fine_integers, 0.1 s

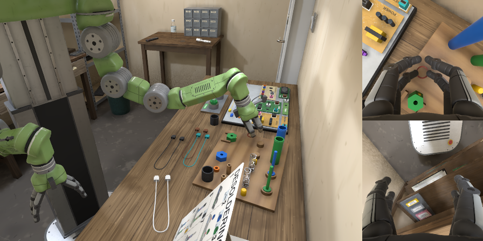R 272 -146 794, 0 0 -100, 9 100 0, 126, tips 18 -74 147, 18 74 147, -18 74 147, -18 -74 147. L 541 573 857, 25 34 -91, 81 -59 0, 5, tips 18 11 145, 18 -10 144, -18 -17 147, -18 17 147. Base. Camera 959 -232 1427, -63 58 -51, 69 72 -3
27194,-14568,79440,-1348,-31383,-56,12610,1842,-7383,14668,1842,7366,14673,-1842,7366,14673,-1842,-7365,14673,54083,57290,85686,-25753,-13105,-5725,503,1842,1119,14456,1842,-984,14405,-1842,-1660,14669,-1842,1659,14658,0,0,0

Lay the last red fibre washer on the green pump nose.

27221,-14557,79434,-1349,-31383,-67,12610,1842,-7381,14669,1842,7362,14675,-1842,7362,14675,-1842,-7362,14675,53559,57530,85807,-25651,-13267,-5688,440,1842,1095,14446,1842,-909,14425,-1842,-773,14373,-1842,868,14368,-14,8,0
